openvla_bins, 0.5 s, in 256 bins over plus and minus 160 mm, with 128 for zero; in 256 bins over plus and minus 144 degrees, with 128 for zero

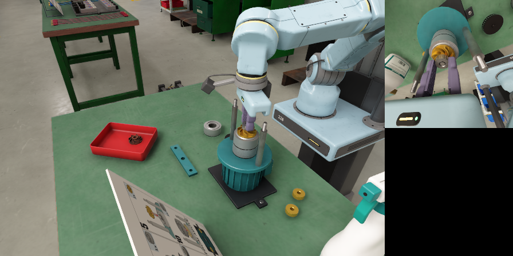R 127 -22 614, 3 81 58, -13 -58 81, 23. Camera 1364, -2 -81 -58

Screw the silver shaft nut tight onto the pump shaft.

128 128 128 128 128 128 134
